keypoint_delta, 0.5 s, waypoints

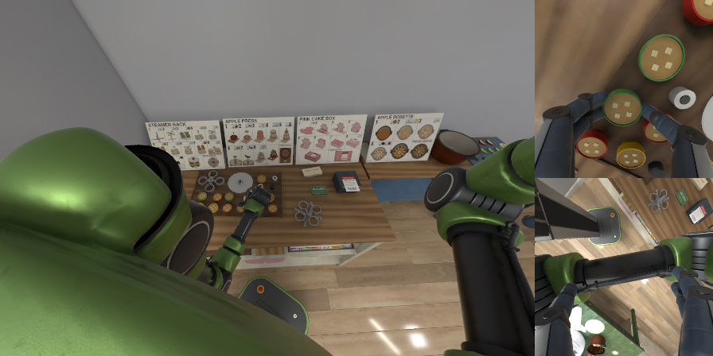R 301 206 18, 0 100 0, 54 0 84, 126, tips 0 -75 146, 12 74 147, -12 74 147. L -67 867 431, 0 100 0, -48 0 88, 43, tips 0 30 145, 12 -30 146, -12 -31 146. Base. Head 33 54. Camera 1706, 0 81 59, 100 0 0

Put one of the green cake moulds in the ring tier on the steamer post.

R500500500500500500500500500 L679411463528500493472500507t500489497i500511498m500511498 B500500500
